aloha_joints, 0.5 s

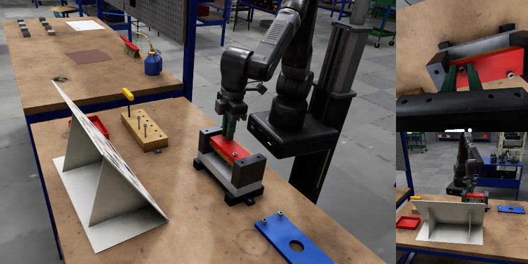R joints -37 29 90 0 61 -141, 463 221 137, 0 0 -100, 3 100 0, 19. Torso joints 457. Base. Camera 881 934 624, -35 -79 -51, -93 37 6
[-0.643, 0.502, 1.571, 0.001, 1.071, -2.469, 0.18, 0.457, 0.000, 0.000, 0.000]

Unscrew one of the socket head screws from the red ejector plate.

[-0.644, 0.498, 1.576, -0.003, 1.066, -1.804, 0.18, 0.457, 0.000, 0.000, 0.000]
